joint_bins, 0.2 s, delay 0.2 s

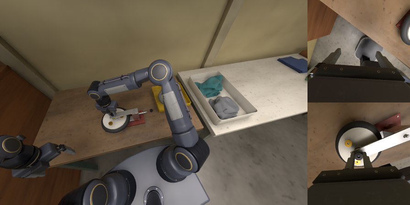R joints -16 59 37 80 -49 73 95, 454 93 927, 0 0 -100, -46 -89 0, 24. L joints 0 -15 -17 128 -27 62 16, 252 338 991, 1 0 -100, 36 -93 0, 110. Torso joints 503. Base. Camera 40 -26 1508, 55 -23 -80, -38 -92 0

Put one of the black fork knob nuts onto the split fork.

123 125 119 128 135 124 168 0 128 128 128 128 128 128 128 255 128 128 128 128
